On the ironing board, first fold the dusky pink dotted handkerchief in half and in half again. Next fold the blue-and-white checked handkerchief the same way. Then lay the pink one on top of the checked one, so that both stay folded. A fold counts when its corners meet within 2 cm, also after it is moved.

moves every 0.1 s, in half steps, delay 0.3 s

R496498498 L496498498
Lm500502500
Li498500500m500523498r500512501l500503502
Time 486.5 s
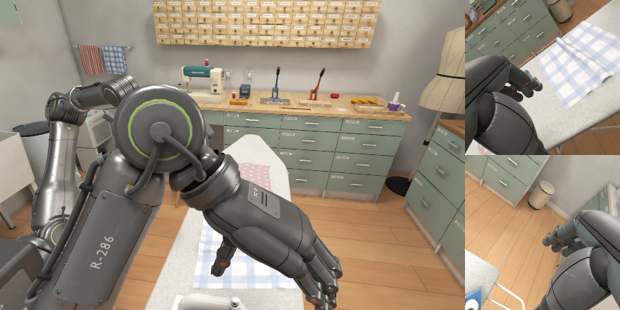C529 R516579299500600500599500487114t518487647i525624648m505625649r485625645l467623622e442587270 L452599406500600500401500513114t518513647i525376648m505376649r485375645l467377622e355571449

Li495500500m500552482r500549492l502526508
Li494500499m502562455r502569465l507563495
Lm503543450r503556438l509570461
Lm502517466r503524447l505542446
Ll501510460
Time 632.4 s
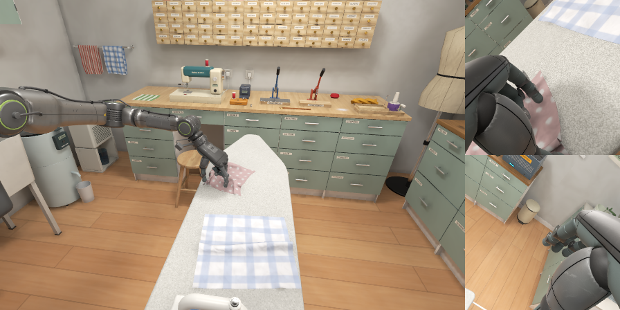C529 R516479299500600500599500487114t518487647i525624648m505625649r485625645l467623622e442487270 L485645447500600500407500537052t518492648i518397649m507448588r488452579l474454571e379584475

Li500499500
L501500494500496500500t500504500i499495500
L504500491500494500500t500509500i499490500
L506502487500490500500t500514500i500486500
L506502485500488500500t501516499i501484499
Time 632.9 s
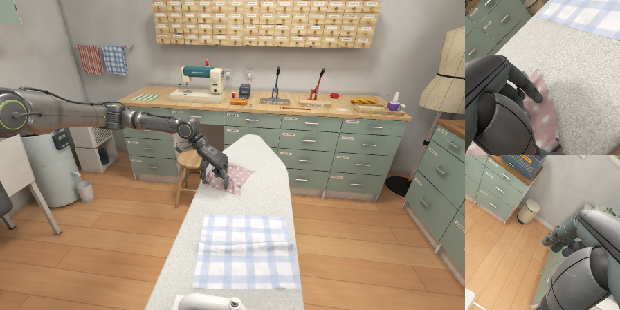C529 R516479299500600500599500487114t518487647i525624648m505625649r485625645l467623622e442487270 L485646447500600500407500537052t518492648i518397649m507448588r488452579l474454571e379586474

L507500484500488500500t502517497
L505500483500488500500t502515495i501491497
L507500484501488498500i500495498
L507500484501488498500t500499501
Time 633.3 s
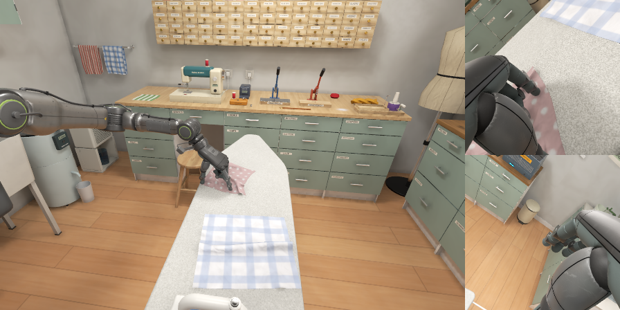C529 R516479299500600500599500487114t518487647i525624648m505625649r485625645l467623622e442487270 L486647445500600500405500532077t517508648i518379648m507448588r488452579l474454571e380588473

L507498484501488498500t499492503i500501500
L507500484500488500500i500503501
L506502485500488500500i500503502
L506504485500488500500
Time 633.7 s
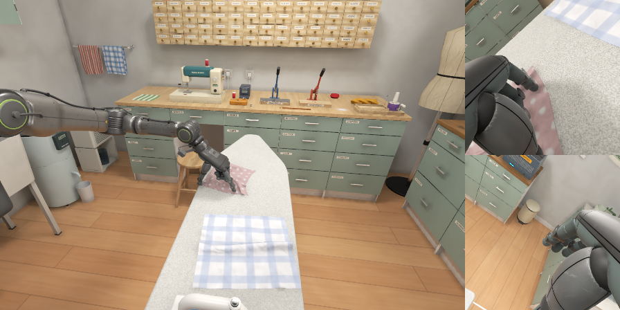C529 R516479300500600500599500487114t518487647i525624648m505625649r485625645l467623622e442487270 L488647443500600500403500526090t519518645i518373646m507448588r488452579l474454571e380591472

L507504484500488500500i500502501
L507504484500488500500
L507504484499488502500i501499500
L509504484501488503500i502498499
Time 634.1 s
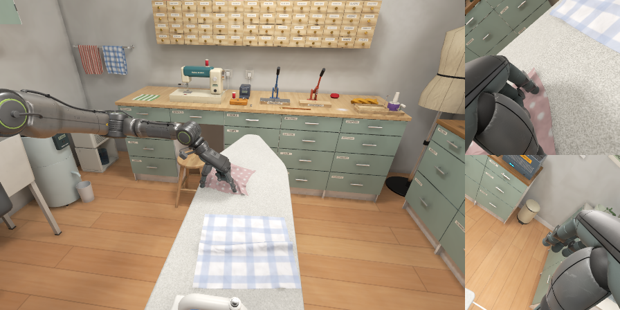C529 R516478299500600500599500487114t518487647i525624648m505625649r485625645l467623622e442487270 L489647441501600500402501519082t517512647i517378648m507448588r488452579l474454571e382594470

L506504487t502499500
Lt502498500i503497499
Li504494498
Lt502496501i504492498
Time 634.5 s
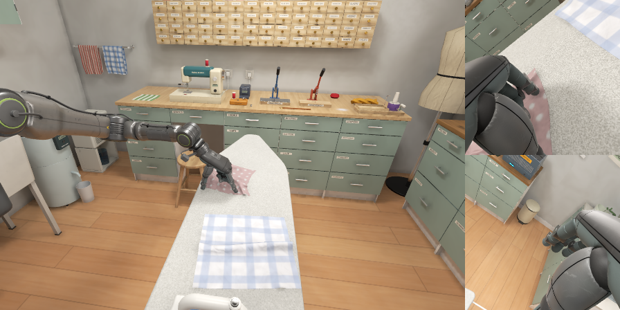C529 R516479299500600500599500487114t518487647i525624648m505625649r485625645l467623622e442487270 L491647439501600500401501513080t517512647i516381649m507448588r488452579l474454571e383597468

Lt501495502
Li503493497
L498504499499500502500t501497500
L498496499500500500500t501498500
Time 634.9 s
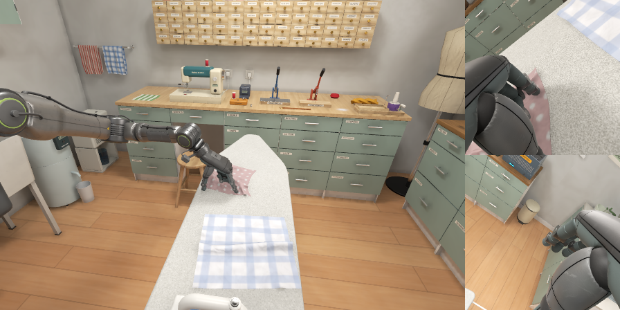C529 R516479299500600500599500487114t518487647i525624648m505625649r485625645l467623622e442487270 L491647438501600500401501511079t519510647i518378649m507448588r488452579l474454571e383598468

L498482499i501496498
L497464503
L496450518499500502500t500500501i499496499
R493498495 L493442541499502502500t499503500i498498499
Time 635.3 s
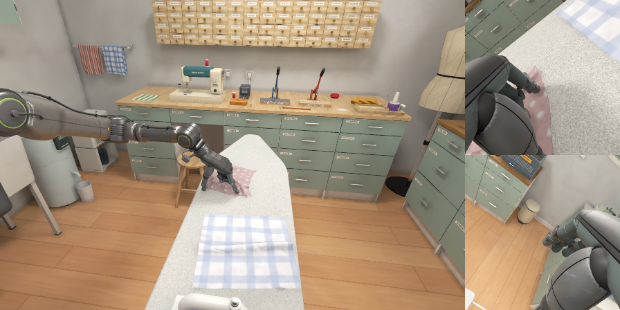C529 R516479299500600500599500487114t518487647i525624648m505625649r485625645l467623622e442487270 L491647438501600500401501511079t519509647i520377648m507448588r488452579l474454571e384598468

L490446572t499504500i498500500
L488450595499502502500
L488460597
L491466584
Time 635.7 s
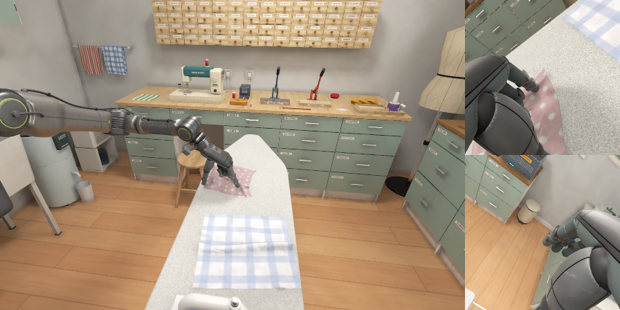C529 R516479299500600500599500487114t518487647i525624648m505625649r485625645l467623622e442487270 L491640441500600500401500512081t519510647i519375647m507448588r488452579l474454571e384591471

L494476554
R495500496
L496492509
hold
